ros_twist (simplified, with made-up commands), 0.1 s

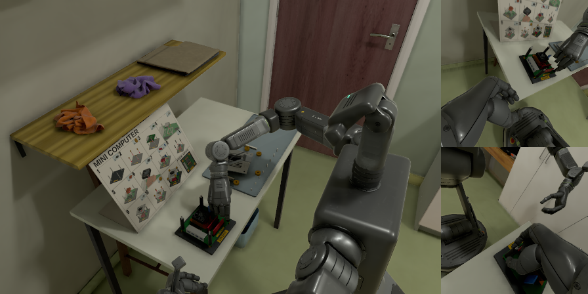R 391 -24 65, -14 -2 -99, -44 89 5, 10, tips 15 29 124, 15 64 126, 6 45 72, -10 42 64, -22 40 58. L 332 255 95, -42 -66 -62, -90 23 37, 20, tips 15 -29 124, 21 -64 125, 4 -64 125, -12 -65 122, -27 -67 109. Base. Camera 43 653 990, 37 -67 -64, -87 -49 0

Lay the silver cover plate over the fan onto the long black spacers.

right_twist: {linear: {x: -0.001, y: 0.003, z: 0.010}, angular: {x: 0.00, y: 0.00, z: 0.00}}
right_gripper: {position: 0.010}
right_thumb: {thumb_x: 0.000, thumb_y: 0.000, thumb_z: 0.000}
right_index: {index_x: 0.000, index_y: 0.000, index_z: 0.000}
right_middle: {middle_x: 0.002, middle_y: -0.011, middle_z: 0.006}
right_ring: {ring_x: 0.000, ring_y: 0.000, ring_z: 0.000}
right_little: {little_x: 0.000, little_y: 0.000, little_z: 0.000}
left_twist: {linear: {x: 0.000, y: 0.000, z: 0.000}, angular: {x: 0.00, y: 0.00, z: 0.00}}
left_gripper: {position: 0.020}
left_thumb: {thumb_x: 0.000, thumb_y: 0.000, thumb_z: 0.000}
left_index: {index_x: 0.000, index_y: 0.000, index_z: 0.000}
left_middle: {middle_x: 0.000, middle_y: 0.000, middle_z: 0.000}
left_ring: {ring_x: 0.000, ring_y: 0.000, ring_z: 0.000}
left_little: {little_x: 0.000, little_y: 0.000, little_z: 0.000}
cmd_vel: {linear: {x: 0.000, y: 0.000}, angular: {z: 0.00}}
